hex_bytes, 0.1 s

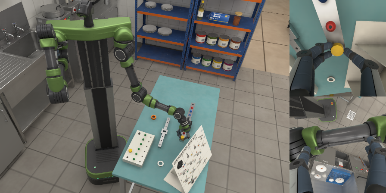R -504 792 1165, 0 100 0, 17 0 -98, 126, tips 0 -75 146, 12 74 147, -12 74 147. L 352 1499 1157, -1 100 0, 76 0 -65, 24, tips 0 21 145, 12 -21 147, -12 -20 146. Base. Camera 2451, 2 68 74, 100 -3 0

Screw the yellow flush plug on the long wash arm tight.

8008008008008008000008008008008008008008008008007FA7F3801825808A0DF378007C87E880081E7E58008227F1800800800
